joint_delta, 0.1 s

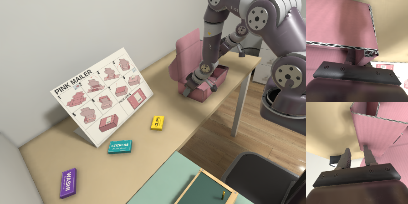R joints -3 26 29 115 1 -25 1, 489 -165 104, 58 3 -82, -3 100 1, 40. L joints -16 47 18 111 27 -26 -10, 485 110 26, 50 6 -87, -4 100 5, 15. Torso joints 696. Base. Camera 12 692 605, 62 -46 -64, -68 -72 -15

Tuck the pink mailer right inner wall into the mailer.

R501494545523497363502524 L492516504493519475489495 T499 B500500500
